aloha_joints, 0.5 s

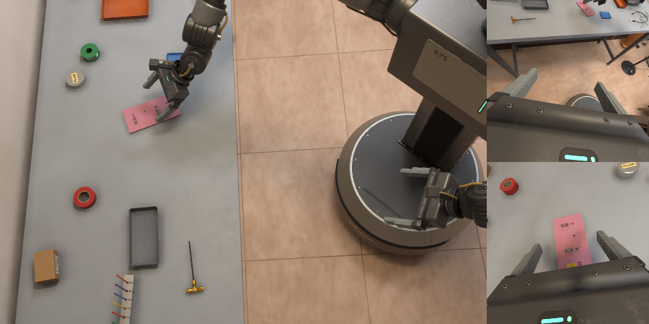R joints -55 113 20 97 -22 -27 -43, 580 -634 64, 64 -32 -69, -45 -89 0, 105. L joints 93 41 -62 138 -65 0 -56, 428 65 268, 24 -71 -66, -94 -34 2, 110. Torso joints 659. Camera 901 130 1521, -23 -29 -93, -68 73 -6
[1.626, 0.711, -1.090, 2.403, -1.139, -0.004, -0.982, 1.00, -0.962, 1.981, 0.352, 1.689, -0.378, -0.467, -0.757, 0.95, 0.659]

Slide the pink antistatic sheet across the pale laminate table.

[1.623, 0.712, -1.091, 2.405, -1.138, -0.007, -0.984, 1.00, -1.095, 2.030, 0.320, 1.643, -0.234, -0.485, -0.735, 0.95, 0.660]
